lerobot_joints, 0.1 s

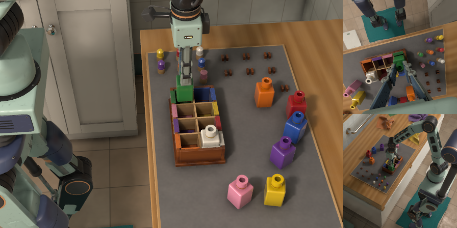R joints 19 23 29 121 -17 39 20, 431 42 144, 1 0 -100, -3 100 0, 23. Torso joints 416. Base. Camera 333 -857 1037, 5 65 -76, 100 -8 0
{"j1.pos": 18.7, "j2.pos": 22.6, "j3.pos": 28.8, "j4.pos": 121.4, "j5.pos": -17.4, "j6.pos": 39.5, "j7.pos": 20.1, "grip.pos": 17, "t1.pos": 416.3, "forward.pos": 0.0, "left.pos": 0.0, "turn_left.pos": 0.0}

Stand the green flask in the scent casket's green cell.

{"j1.pos": 17.4, "j2.pos": 24.7, "j3.pos": 27.4, "j4.pos": 121.9, "j5.pos": -19.1, "j6.pos": 37.0, "j7.pos": 21.6, "grip.pos": 10, "t1.pos": 416.3, "forward.pos": 0.0, "left.pos": 0.0, "turn_left.pos": 0.0}
